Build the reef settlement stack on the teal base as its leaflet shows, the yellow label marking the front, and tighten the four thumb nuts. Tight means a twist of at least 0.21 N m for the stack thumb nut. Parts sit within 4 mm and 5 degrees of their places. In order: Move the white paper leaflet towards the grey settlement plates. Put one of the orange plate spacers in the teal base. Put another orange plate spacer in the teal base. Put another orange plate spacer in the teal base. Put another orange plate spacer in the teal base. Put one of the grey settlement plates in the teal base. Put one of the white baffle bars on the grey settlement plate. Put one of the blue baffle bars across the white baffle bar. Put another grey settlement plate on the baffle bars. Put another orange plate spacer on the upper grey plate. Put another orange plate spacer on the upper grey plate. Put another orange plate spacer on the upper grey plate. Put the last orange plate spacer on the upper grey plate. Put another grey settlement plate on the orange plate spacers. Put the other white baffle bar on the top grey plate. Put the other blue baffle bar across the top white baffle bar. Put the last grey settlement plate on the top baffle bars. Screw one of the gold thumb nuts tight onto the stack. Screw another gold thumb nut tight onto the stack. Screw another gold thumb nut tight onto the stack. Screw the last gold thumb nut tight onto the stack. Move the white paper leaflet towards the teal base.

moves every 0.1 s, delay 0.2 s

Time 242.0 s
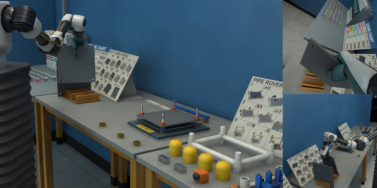C513 R395588891504594467477533591001t516537624i522554627m504553625r487551622l472549609e373560817

R479488498485520503500
R478491499487521504500
R479493500488521504500
R480495501489522504500
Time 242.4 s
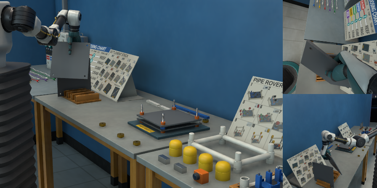C513 R387584890489585448500552585002t516536625i522553626m504553625r487551622l472549609e370549822

R481496501490523505500
R482496501491523505500
R484496501492523505500
R486496503493524504500
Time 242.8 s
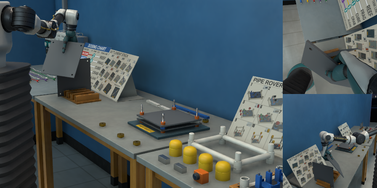C513 R378582890466575443522565573002t516536625i522553626m504553625r487551622l472549609e369541824

R489496504494524504500
R491496504494524504500
R491496504495524505500
R493495505495525506500
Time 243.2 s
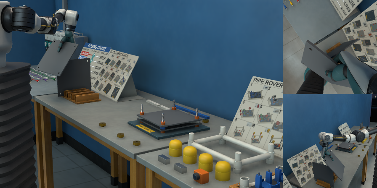C513 R373582893444567452539573556002t516536625i522553626m504553625r487551622l472549609e369537824

R495495505495524506500
R498494507496524507500
R499494507496524507500
R501494508496524508500
